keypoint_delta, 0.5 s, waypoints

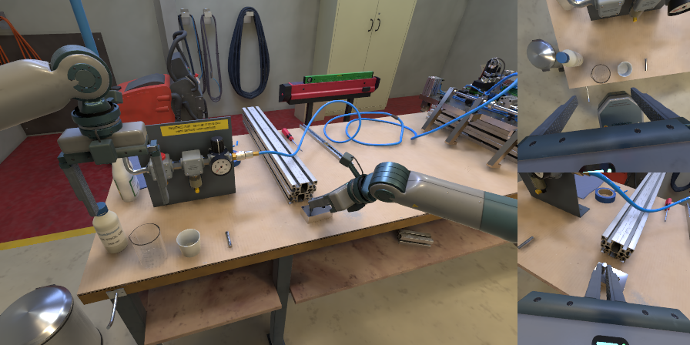R 171 517 586, -43 71 56, 80 0 61, 11. L -268 356 404, 0 100 0, 96 0 27, 128. Camera 586, 0 57 82, 100 0 0

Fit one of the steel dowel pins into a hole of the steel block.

R500518500510501505493501492 L500500500500500500500500500
